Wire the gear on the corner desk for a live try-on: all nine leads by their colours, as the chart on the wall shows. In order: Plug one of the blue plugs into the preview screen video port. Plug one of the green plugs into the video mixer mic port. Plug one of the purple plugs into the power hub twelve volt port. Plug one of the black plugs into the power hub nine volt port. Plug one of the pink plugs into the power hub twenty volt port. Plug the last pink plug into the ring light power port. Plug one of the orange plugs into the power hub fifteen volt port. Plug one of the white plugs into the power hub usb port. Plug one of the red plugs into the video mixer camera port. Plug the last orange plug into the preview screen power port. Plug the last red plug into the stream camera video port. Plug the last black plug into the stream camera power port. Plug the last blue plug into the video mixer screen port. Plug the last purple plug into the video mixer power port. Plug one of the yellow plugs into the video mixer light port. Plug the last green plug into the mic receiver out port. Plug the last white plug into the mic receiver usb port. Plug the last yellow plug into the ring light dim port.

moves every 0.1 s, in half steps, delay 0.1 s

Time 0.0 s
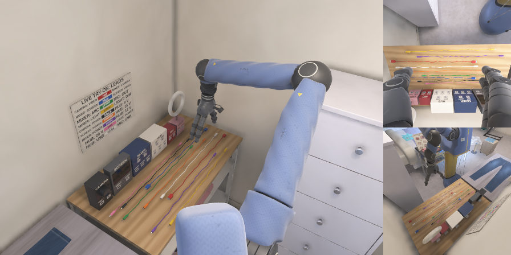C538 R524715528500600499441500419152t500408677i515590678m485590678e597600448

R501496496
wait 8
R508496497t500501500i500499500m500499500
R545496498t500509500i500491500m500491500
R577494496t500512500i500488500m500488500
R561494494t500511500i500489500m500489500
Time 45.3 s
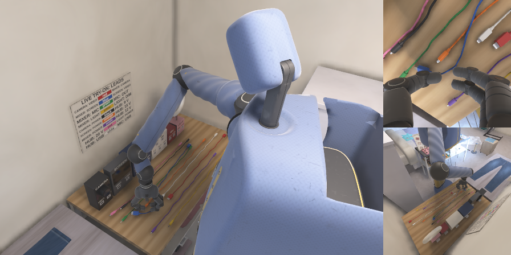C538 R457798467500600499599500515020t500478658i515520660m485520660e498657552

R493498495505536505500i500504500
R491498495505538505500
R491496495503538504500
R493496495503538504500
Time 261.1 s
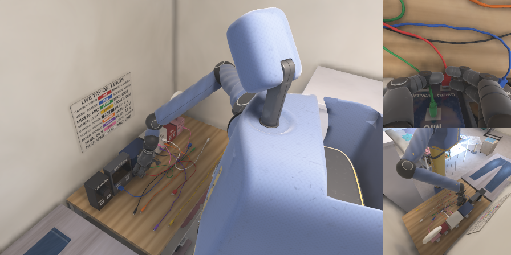C538 R442797526476597504449491414007t500482659i515506661m485516661e547656564

R496500501
R494498501
R494496501
R492496503
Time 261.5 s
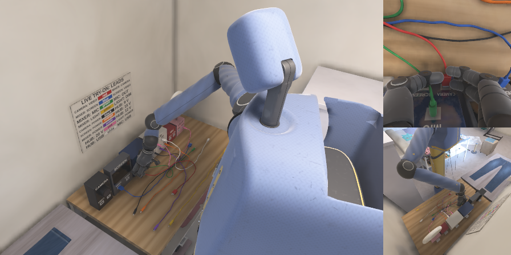C538 R441797527476597504449491414007t500482659i515506661m485516661e546657564

R489496505
R489496505
R487496506
R485496508
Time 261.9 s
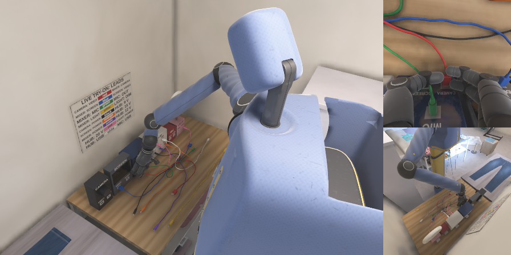C538 R440797527476597504449491414007t500482659i515506661m485516661e546657564

R485496506
hold
hold
hold
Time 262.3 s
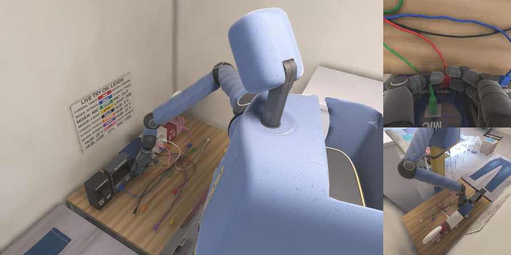C538 R439797528476597504449491414007t500482659i515506661m485516661e545657564

R494496501t500517489i500486491m500486492
R498498500500500502500t500507494i500499496m500495496
R500498498t500496499i500514499m500506499
R502494496t500491501i500516499m500510500
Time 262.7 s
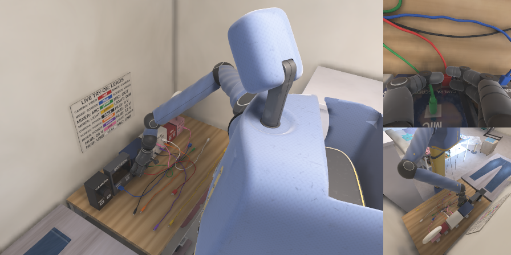C538 R439797528476597504450491414008t500482659i515508660m485517660e546657564

R513480490t500489502i500520500m500511500
R529466482t500491500i500512500m500506500
R540456473500494498500t500494499i500505500m500502500
R545452464500486498500
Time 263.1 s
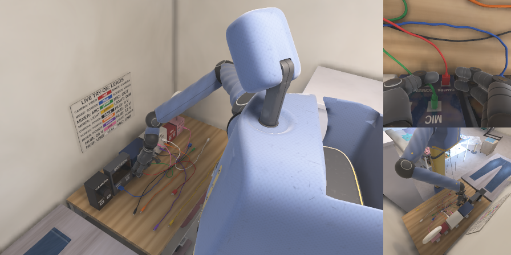C538 R443793526476597504450491414033t500471659i515527660m485526660e548655565

R541458463501474496500
R535466466501466494500t500501500
R526472467501462494500t500503500
R523476465501462494500t500504500
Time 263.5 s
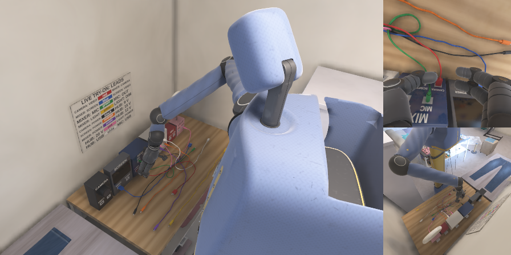C538 R451784518478598500468492406035t500469658i515526660m485526660e554650566

R518478458501462494500
R512482453501462494500e482498500
R506486450501462494500e472500498
R502488450503462494500
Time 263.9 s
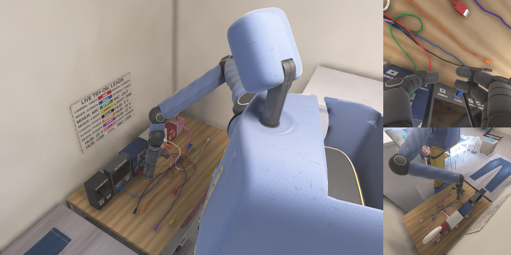C538 R454781508483598494499494400031t500473658i515526660m485526660e551649566

R499490449503462494500
R497494449503462494500
R494496451503464494500
R493496449504462497500
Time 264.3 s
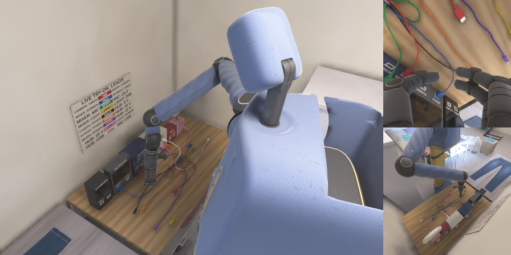C538 R454780499488599492524495403031t500473658i515526660m485526660e545651565

R491498448504462497500
R493502449504462497500
R493504449504462497500
R494506451504462497500e444514485
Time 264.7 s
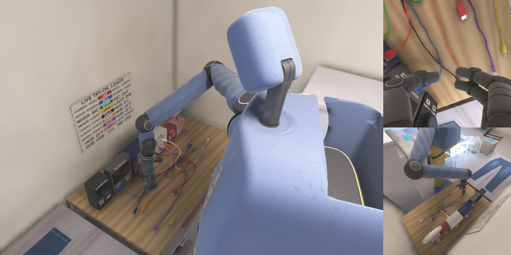C538 R452780489493599492550497413031t500473658i515526660m485526660e534655563

R496512453504464497500
R498520455506462497500
R503530462506462499500
R506536469506462499500
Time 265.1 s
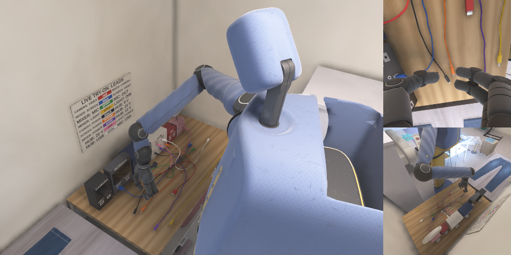C538 R451784479497600495572499431031t500473658i515526660m485526660e523659559

R507542477506462499500
R504542482506464499500
R504540488504474501500
R501534494502484500500
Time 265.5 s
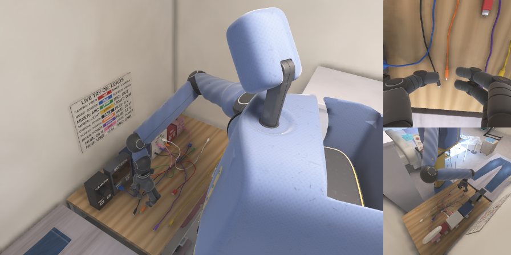C538 R452795475499600498589500454031t500473658i515526660m485526660e515667555

R502524498502490500500
R502514498
R502504498500498502500
hold
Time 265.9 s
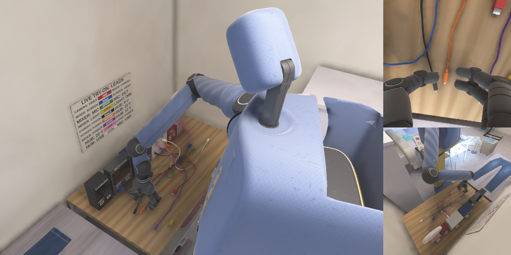C538 R452799475499600499591501459031t500473658i515526660m485526660e514669554

R500496498500500500500
hold
hold
R500510498t500504500i500496500m500495500
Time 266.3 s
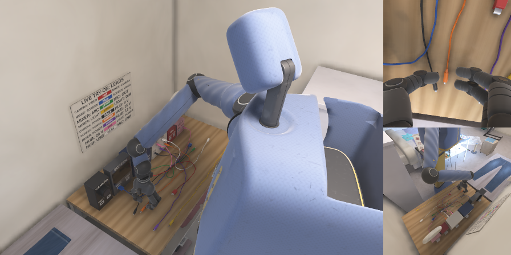C538 R452799475499600498591501459031t500473658i515526660m485526660e515669554

R500522498
R500526498i500496500e497508496
R500522498t500501499i500499500m500498499
R500518498t500508496i500493497m500493497
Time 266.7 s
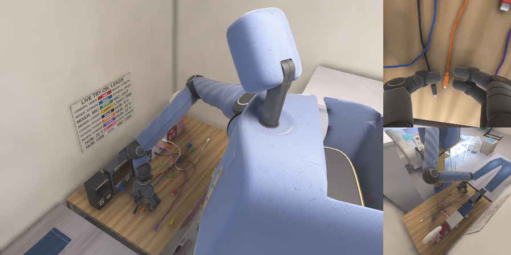C538 R452803475499600498591500459023t500476658i515522660m485522660e514670553

R502516496t500500499i500499500m500498500
R502512496t500506498i500494498m500494498
R502510498t500497503i500502502m500503502
hold
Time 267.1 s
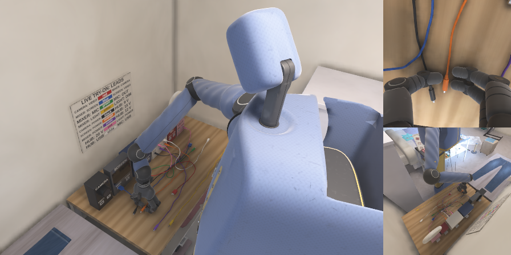C538 R452807475499600498591500459015t500480656i515518658m485517658e514672552

Ri500504503m500505502
Rt500496502i500505503m500505502
Rt500496502i500505503m500505502
Ri500505503
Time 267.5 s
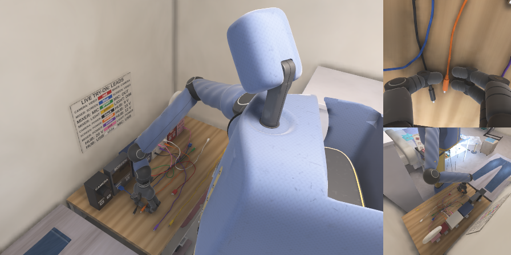C538 R452807475499600498591501459018t500479657i515519658m485520659e514672552

Rt500501502i500502503m500501502
R502502498t500505501i500498502m500497501
Ri500497502
R502502498t500504500i500496501m500495500
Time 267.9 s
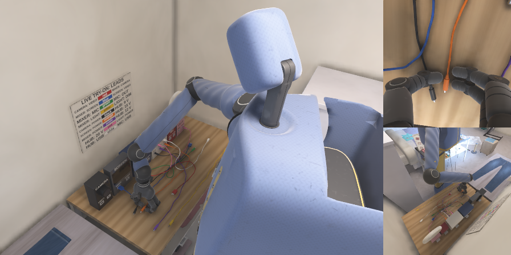C538 R452807475499600498591500459016t500481658i515519659m485519660e514672553

Rt500503500i500496501m500495500
Rt500503501i500496501
Ri500496501m500496501
Rt500503500i500496501m500496500
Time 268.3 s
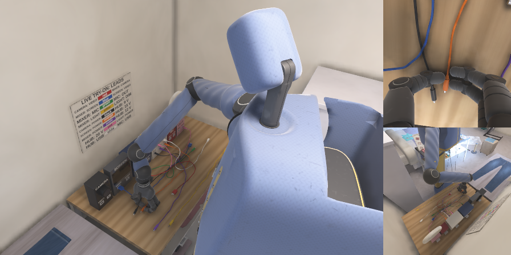C538 R452807475499600498591500459006t500485658i515514659m485514660e514672553

Rt500498500i500496501m500501500
Ri500496501m500501500
Ri500496500
Ri500496500
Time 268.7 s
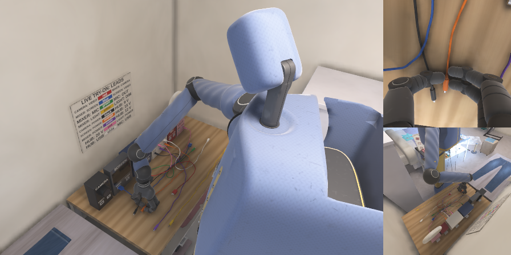C538 R452807475499600498591500459006t500484658i515510659m485514660e514672553

Ri500496501
Ri500496501
Ri500496501
Ri500496501
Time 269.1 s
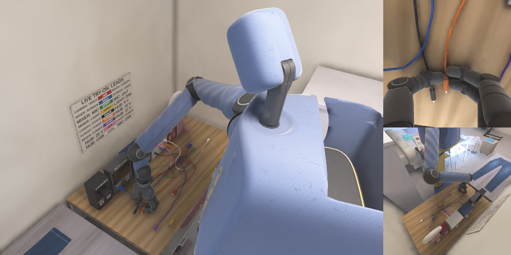C538 R452807475499600498591500459004t500483658i515506659m485514660e514672553

Rt500502500i500501500m500499500
Rt500504499i500500499m500498499
Ri500499499m500497499
R500496498t500504499
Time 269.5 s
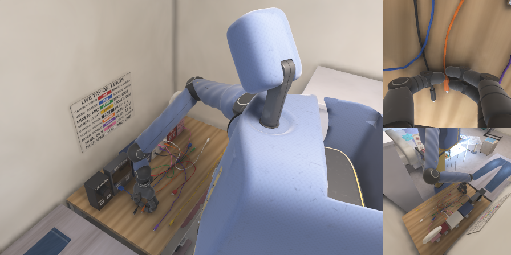C538 R452807475499600498591501459003t500484658i515506659m485514659e514672552

R502490498
R502484498
R500478498t500502500i500499500m500498500
R501474496
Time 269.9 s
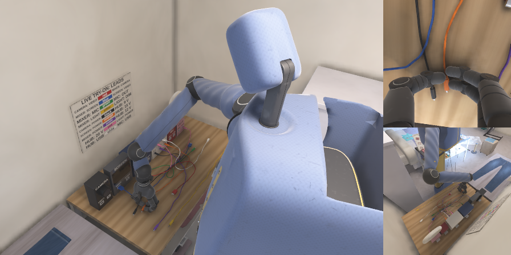C538 R452805475498600498591501459002t500485658i515506659m485514660e514671553

R502474496
R502482498t500502499
hold
hold
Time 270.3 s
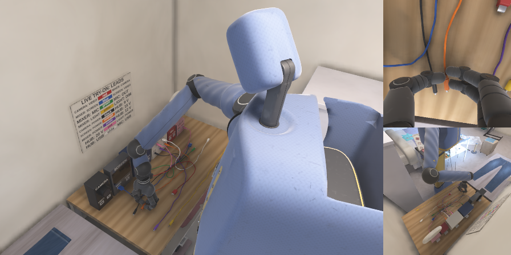C538 R452801475498600498591501459002t500485659i515506660m485514661e514669554

R500482498500510500500
R500466500500518500500t500505497i500496498m500495497
R499460504500528500500t500508495i500493496m500492496
R497462508498534502500t500511494i500491495m500490495
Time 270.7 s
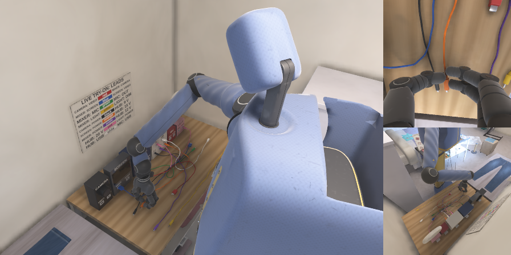C538 R451796476498600498585501448001t500486658i515505660m485513660e515667555

R497464510498538502500t500512493i500490494m500489494
R496466512498538500500t500513492i500489494m500488494
R494470515500538500500t500516490i500487492m500486492e513480512
R495476522500538502500t500518488i500486491m500484491
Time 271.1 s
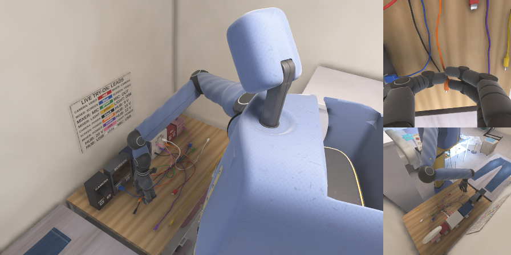C538 R450789479497600498567501426000t500487658i515504659m485512660e519664557

R497480526500538502500t500520487i500484490m500482490
R496484530498538502500t500522484i500482488m500480488
R496490532498536502500
R496494532500536502500t500521485i500483488m500481489
